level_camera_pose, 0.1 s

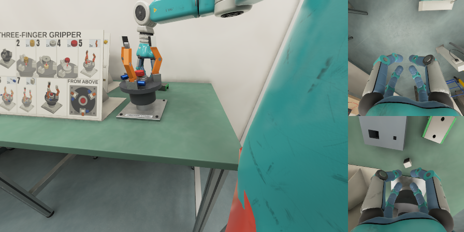R -121 139 551, -9 100 -3, 72 4 -70, 30, tips 0 -21 123, 22 0 123, 0 22 123, -21 0 123. L -535 -2 -182, -2 100 -4, 99 2 11, 23, tips 0 18 123, 18 0 123, 0 -18 123, -18 0 123. Base. Head -53 33. Camera 238, 0 55 84, 100 0 0
R470535388491600497572504430030t500500500i500500500m500500500r500500500 L366500204498600496599502511023t500500500i500500500m500500500r500500500 B500500500 E500500

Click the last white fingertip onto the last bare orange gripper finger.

R469540389490599496552502414030t500500499i501500500r500500499 Lt500501500i501500500
